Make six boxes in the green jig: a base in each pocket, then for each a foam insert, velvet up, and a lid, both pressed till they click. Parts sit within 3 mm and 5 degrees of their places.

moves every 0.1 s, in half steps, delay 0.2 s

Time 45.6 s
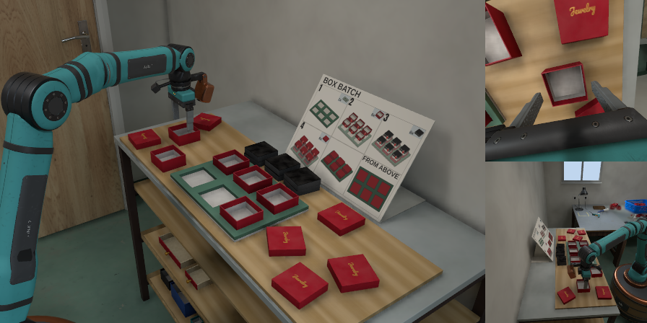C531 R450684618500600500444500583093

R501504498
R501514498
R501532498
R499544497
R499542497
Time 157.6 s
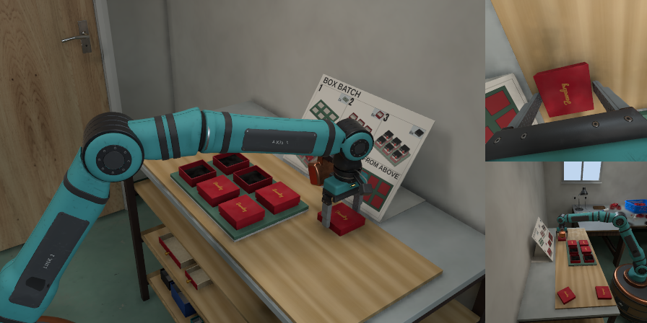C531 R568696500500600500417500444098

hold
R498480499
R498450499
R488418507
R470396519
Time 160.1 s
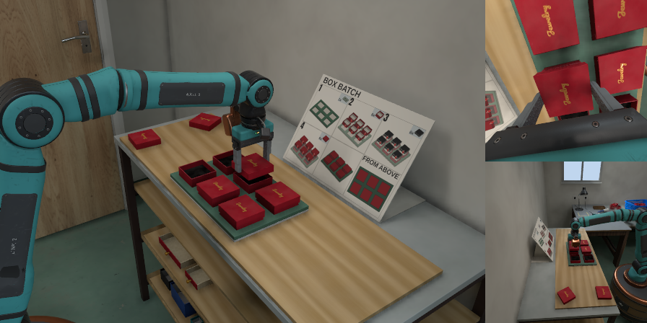C531 R509680540500600500417500444087

hold
R499498497
R501498496
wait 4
R500510500
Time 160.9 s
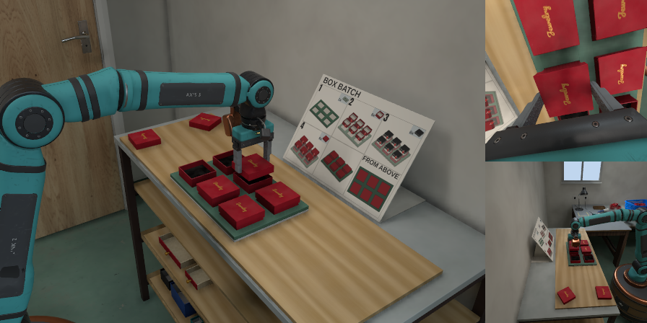C531 R510681540500600500417500444087

R500524500
R499530502
R498528499
R498522499
R498522499
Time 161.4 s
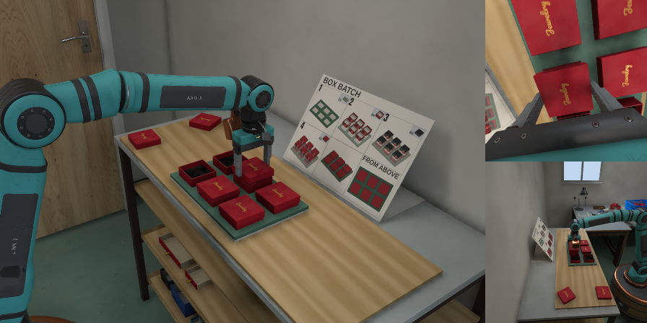C531 R510684540500600500417500444087

R498526499
R498530499
hold
R499508497
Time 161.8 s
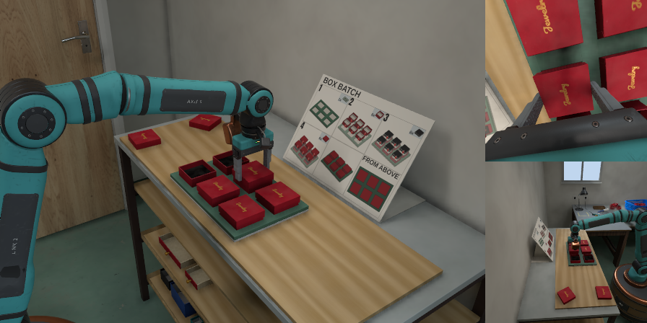C531 R510688540500600500417500444087

R499500497
hold
R498496499
hold
R498496499
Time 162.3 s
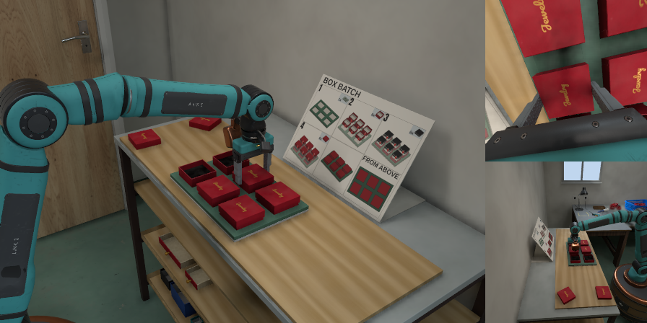C531 R510690540500600500417500444088

R498496499501500498507
hold
R499494497
R499480497
R501464496
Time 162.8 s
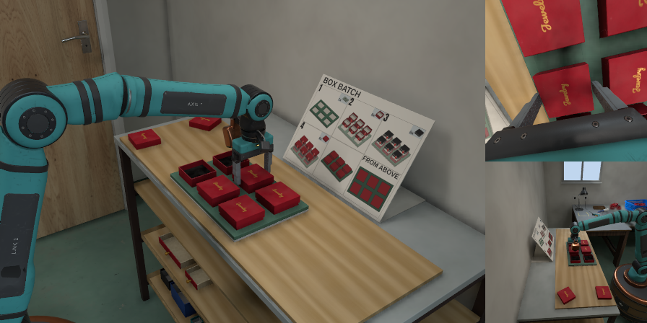C531 R510690540500600500417500444095

R498464496
R498474496
hold
hold
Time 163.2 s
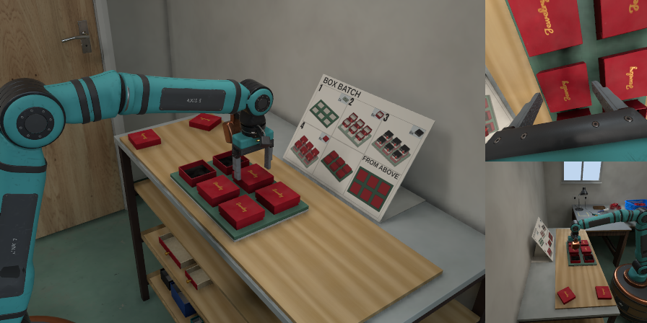C531 R510686540501600500417501444095

hold
R498498499500500500463
hold
hold
hold
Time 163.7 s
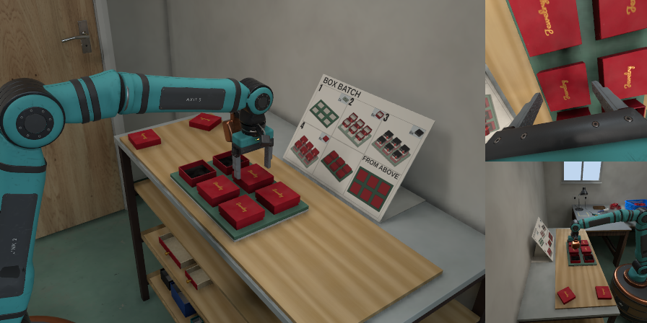C531 R510685540500600500417500444086

hold
R498504499
R498510499
R498516499
R499518497
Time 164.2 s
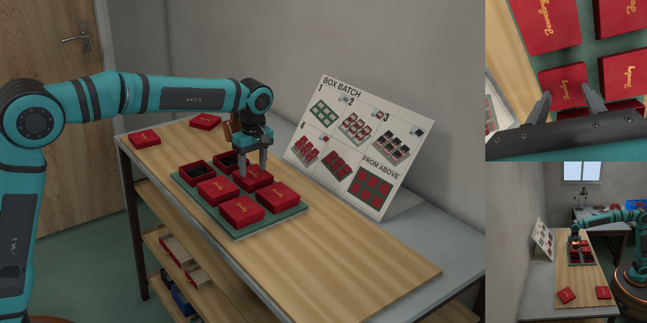C531 R510685540500600500417500444058

R499514497
R499510497
R499496497499500502500
R498484499
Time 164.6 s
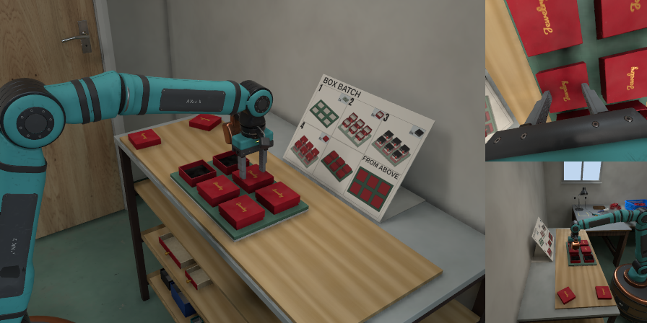C531 R510687540501600500417501444058

R498480499
hold
hold
hold
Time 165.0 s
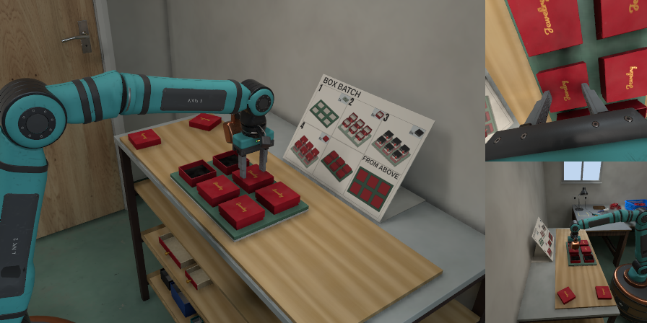C531 R510686540500600500417500444058

hold
R489486524500508500540
R477476552500516500500
R462472588500526500500
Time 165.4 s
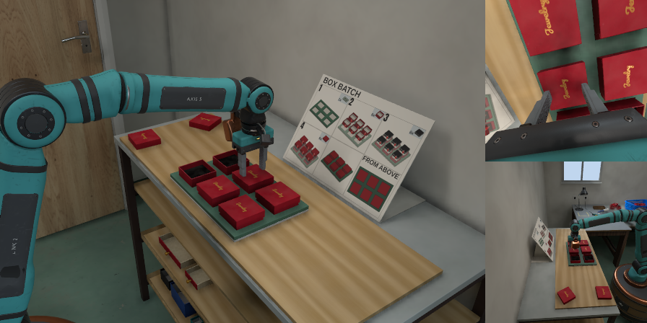C531 R510685540500600500417500444058

R453474610500532500500
R449480623501536498500
R446484628501538498500
R445488629502538501500
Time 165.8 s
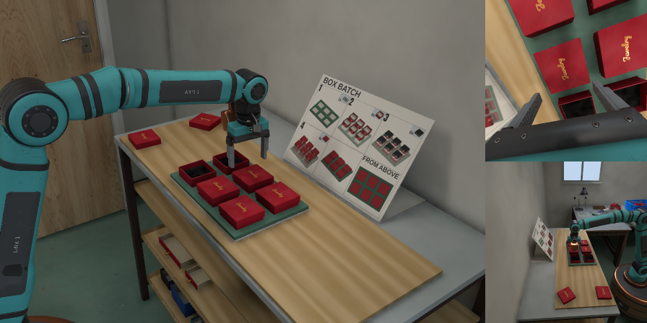C531 R506682549500600499413500451098

R446492631502538501500
R445492631502538501500
R445494630502538501500
R445494629502538500500
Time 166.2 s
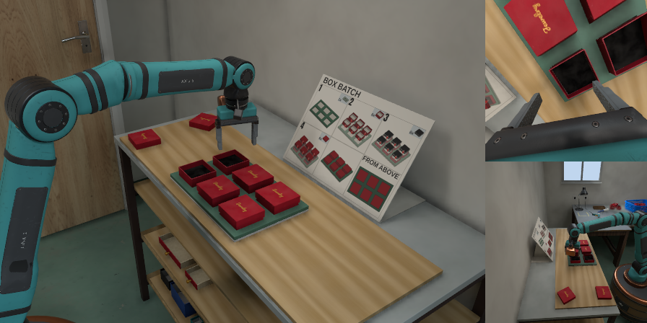C531 R497680572500600499404500473098

R444494631502536500500
R443496631502536500500
R444498631500536500500
R445498629500538500500
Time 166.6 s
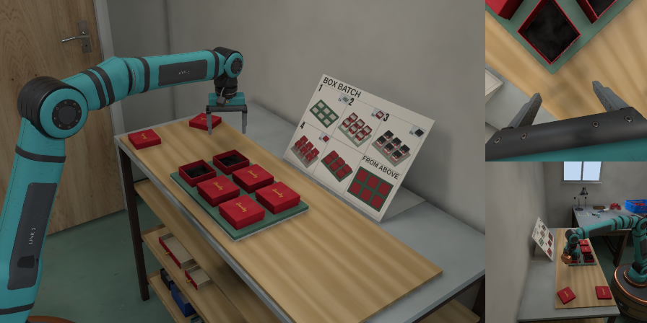C531 R488679593500600500400500494098

R446500630500538500500
R444502630502538500500
R445502630502538500500
R445506630502538500500
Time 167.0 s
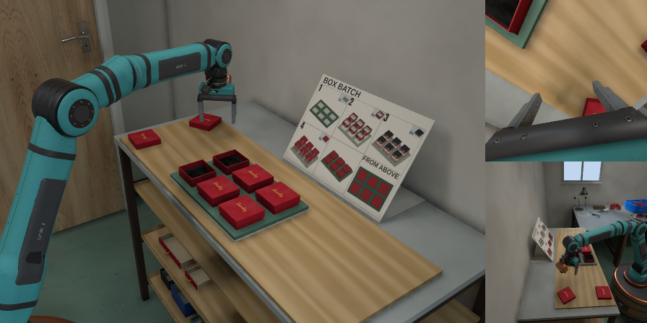C531 R479679615500600499401500515098

R446508626502536499500
R453514608502532499500
R463516583500526500500
R476516550
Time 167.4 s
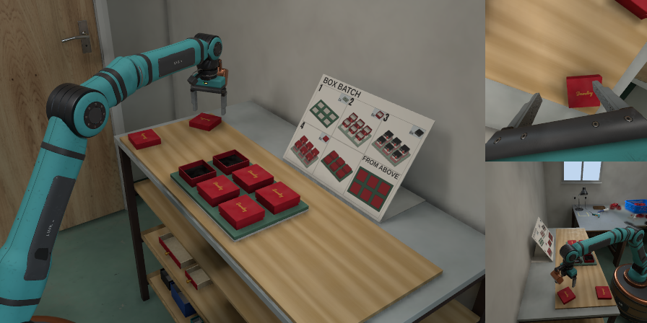C531 R471680636500600500407500536098

R489516523
R495512507
hold
hold
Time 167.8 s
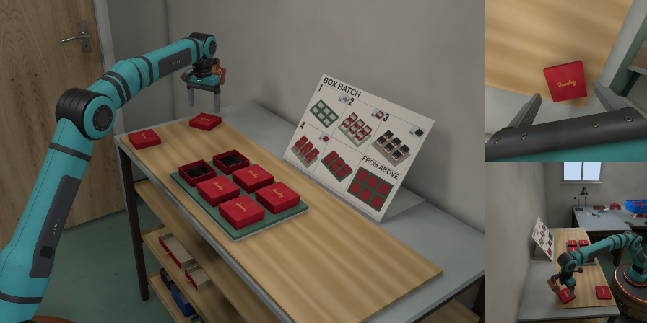C531 R466683647500600499411501546098

hold
hold
R501514497
R503532496
R503550496
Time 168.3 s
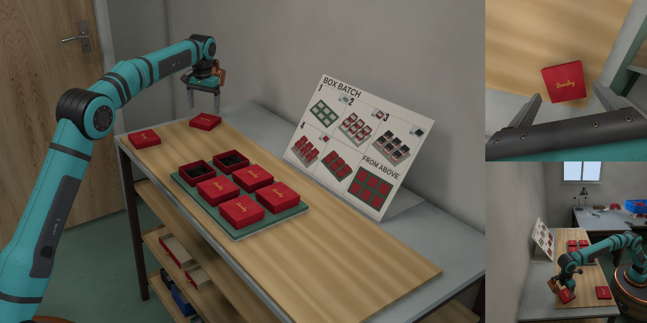C531 R466685648500600500411500546098

R501556497
R499546498
R498534496
R498518496
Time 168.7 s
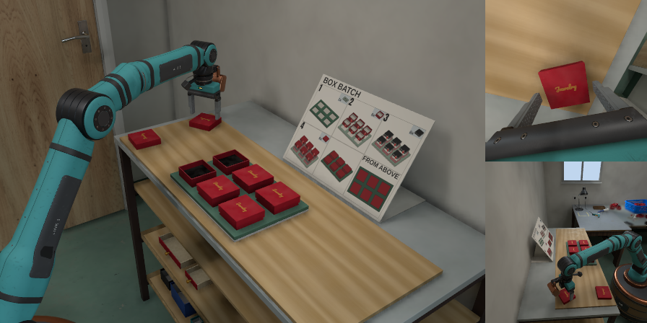C531 R467691647500600499411500546098

hold
hold
hold
R499496498502500499488
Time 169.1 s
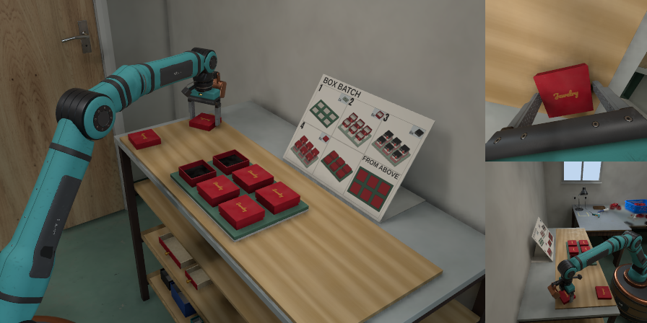C531 R466696647500600499411500546098

hold
hold
hold
R499492498
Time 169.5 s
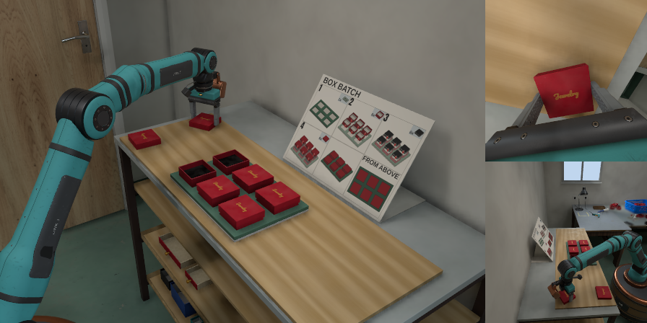C531 R466696647500600500411500546087

R499468498
R500436496500502500500
R503410480500504500500
R510398459500508500500
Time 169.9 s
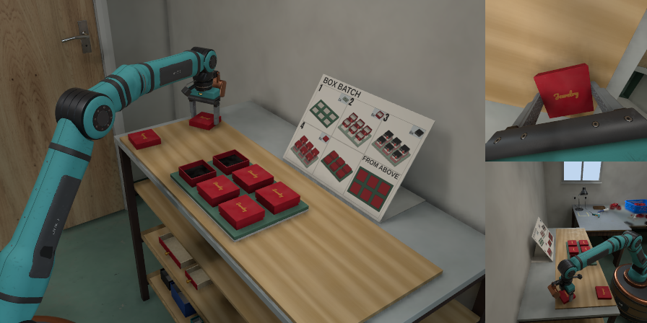C531 R467695647500600500411500546087

R523414427501514502500
R532438399501518502500
R539460377500520500500
R538474370500522500500
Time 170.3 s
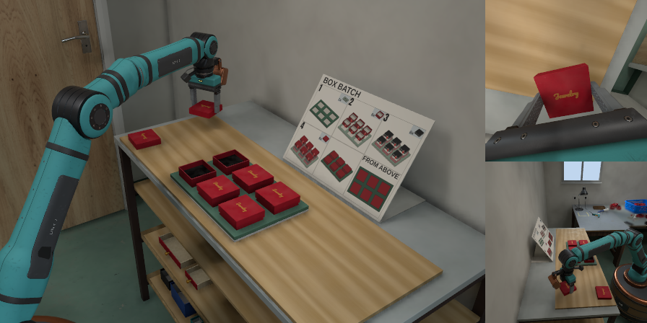C531 R469680641500600500414500550087

R539480368499522498500
R539486366500522500500
R541488366500522500500
R542490366500520500500
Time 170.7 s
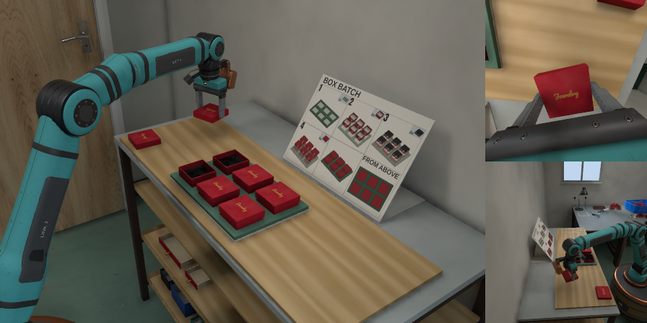C531 R475676621500600501420500560087

R542492366500520500500
R541496365499522499500
R539498366499522499500
R539500366499522499500
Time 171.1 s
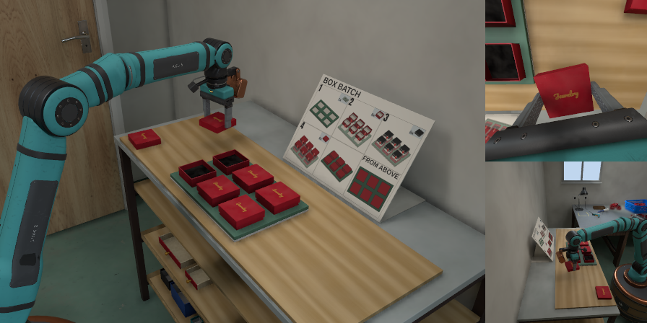C531 R481675602500600501427499568087

R540502364500522500500
R541508370500520500500
R534514388500518500500
R526516411498514499500
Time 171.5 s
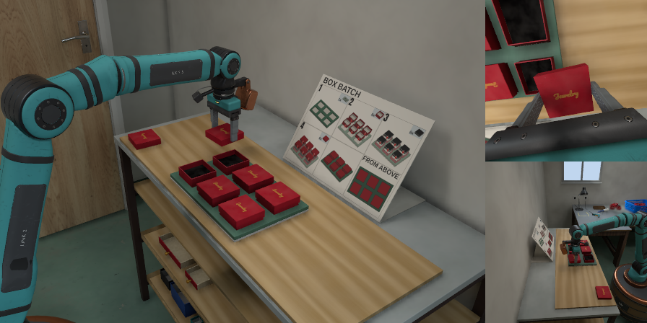C531 R488676578500600501437499578087

R515520446
R508518471
hold
hold
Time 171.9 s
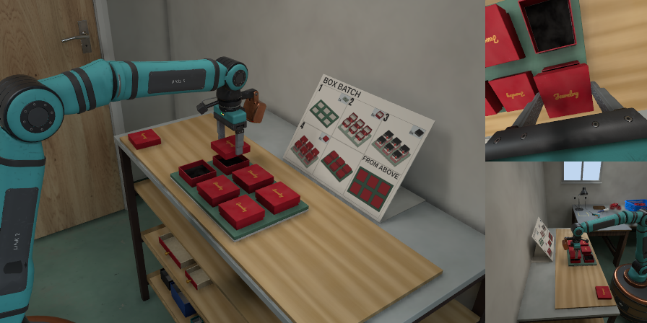C531 R493679565500600501443500582087

hold
hold
R498512499
R498526499
R498532499
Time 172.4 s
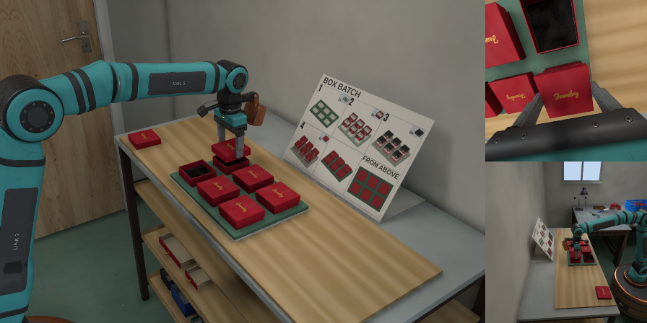C531 R493681564500600500443500582087

R498528499
R498524499
R498524499
R499526497
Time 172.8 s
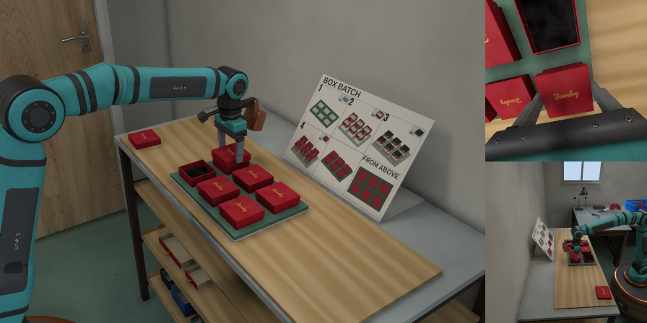C531 R493686564500600500443500582087

R499522497
R498514496
hold
hold
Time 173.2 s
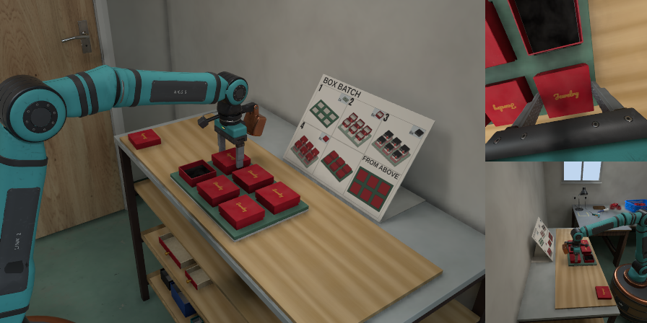C531 R493690564500600500443500582088

hold
R498502499499500502507
hold
hold
R499496497
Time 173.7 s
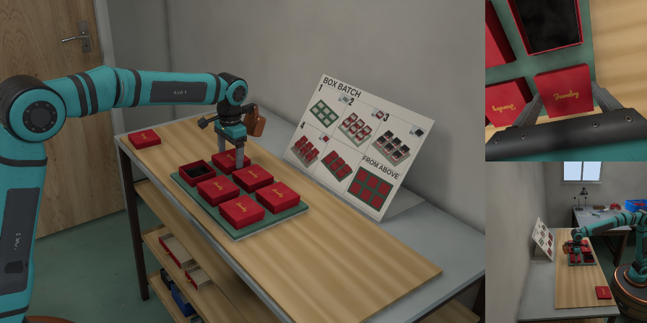C531 R493690564500600500443500582092

R499484497
R499466497
R498458499
hold
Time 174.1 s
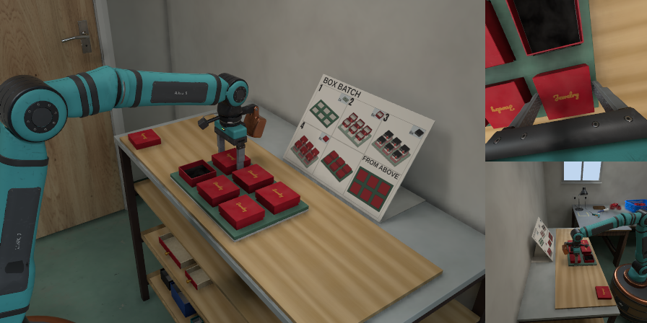C531 R493690564500600500443500582095

hold
hold
R499496497
hold
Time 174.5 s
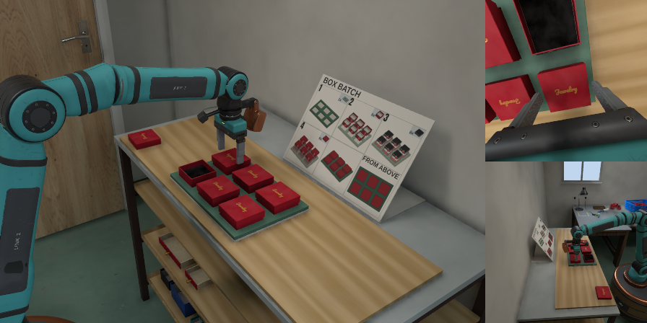C531 R493685565500600500443500582095

hold
hold
R499498497501502498463
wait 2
R498496499502500501500
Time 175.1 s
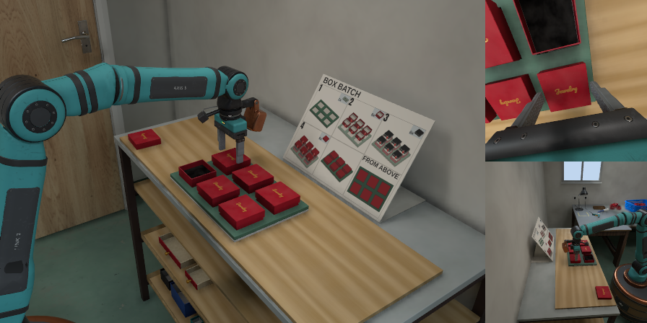C531 R493685564500600500443500582078

hold
hold
R499500497
R499506497
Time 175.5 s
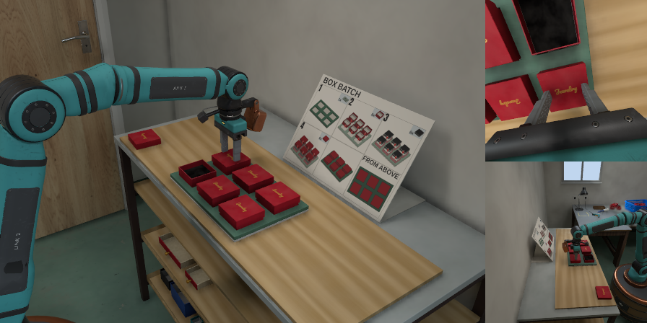C531 R493685565500600500444499583058

R501512498
R501518498
R501516498
hold
R499504497
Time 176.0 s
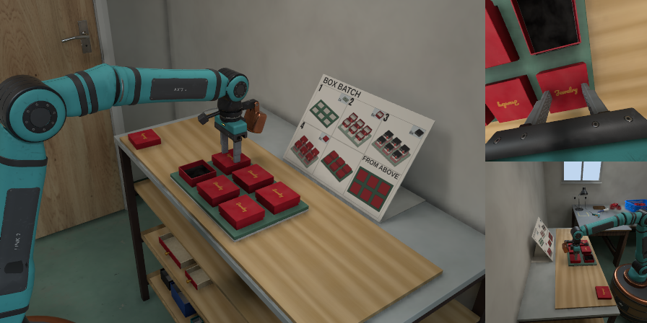C531 R493687565500600500444499583058

R499488497
R499480497
hold
hold
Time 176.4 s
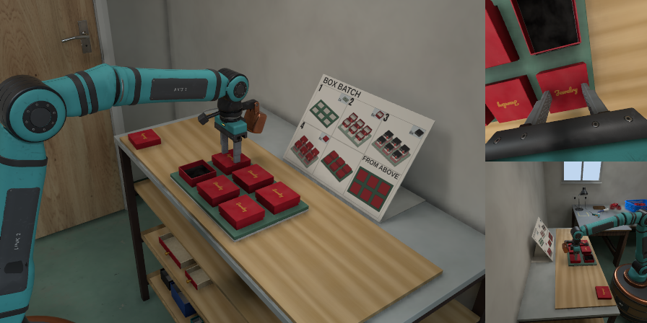C531 R493687565500600500444500583058

hold
R498496499
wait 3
R478486511500500500540
R453474526
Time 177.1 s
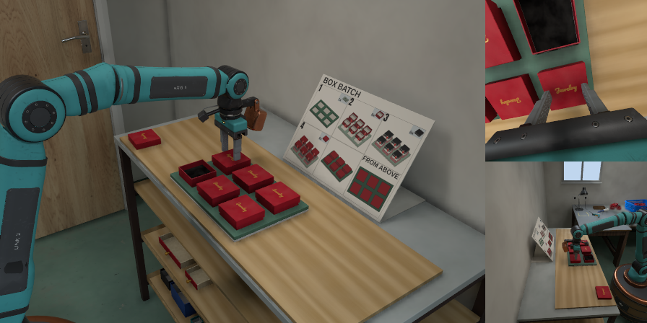C531 R493685565500600500444499583058

R420468547500502500500
R399472559
R387480566500502500500
R383486571500502500500
